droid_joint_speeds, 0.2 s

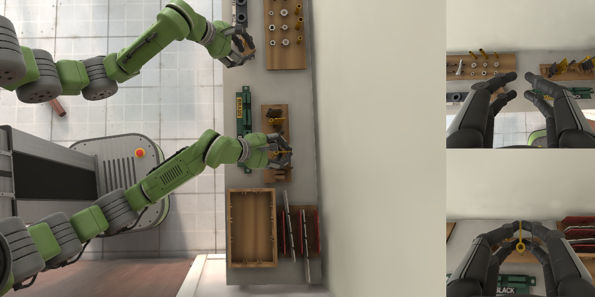R joints -23 8 26 81 1 -82 141, 679 -42 166, 77 -6 -64, -8 -100 -1, 0, tips 18 -6 145, 18 6 145, -18 6 146, -18 -6 146. L joints 12 4 23 104 51 -111 110, 614 246 203, 66 -12 -74, -18 -98 0, 12, tips 18 14 147, 18 -14 146, -18 -14 146, -18 14 146. Torso joints 751. Camera 495 -158 1261, 2 14 -99, 99 -14 0

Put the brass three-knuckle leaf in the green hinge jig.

[0.15, -0.08, 0.29, 0.23, 0.74, -0.28, -0.72, 1.00, 0.000, 0.000, 0.000, 0.000, 0.000, 0.000, 0.000, 0.000, 0.000, 0.000, 0.000, 0.000, 0.00, 0.00, 0.00, 0.00, 0.00, 0.00, 0.00, 0.90, 0.000, 0.000, 0.000, 0.000, 0.000, 0.000, 0.000, 0.000, 0.000, 0.000, 0.000, 0.000, 0.000]
